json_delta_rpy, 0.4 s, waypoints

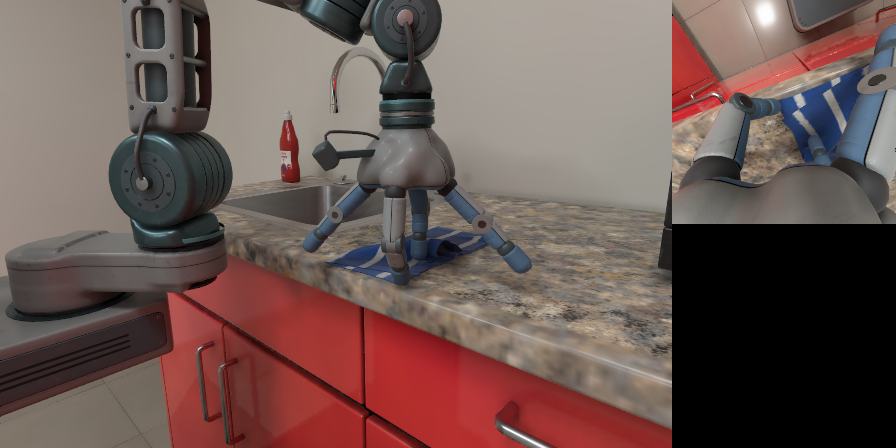R 338 -358 928, 1 0 -100, 91 41 1, 68, tips 0 -19 158, 124 0 138, 0 68 158, -124 0 138. Camera -51 -664 1096, 65 72 -23, 73 -68 -3

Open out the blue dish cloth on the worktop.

{"arm": {"position": {"x": -0.8, "y": -0.7, "z": -4.1}, "rotation": {"roll": 0.2, "pitch": -0.1, "yaw": -0.1}, "grip": 0.44, "thumb": {"thumb_x": 0.0, "thumb_y": -2.7, "thumb_z": 1.4}, "index": {"index_x": -0.1, "index_y": 0.0, "index_z": 0.1}, "middle": {"middle_x": 0.0, "middle_y": -1.0, "middle_z": 0.0}, "ring": {"ring_x": 0.9, "ring_y": 0.0, "ring_z": 0.5}}}
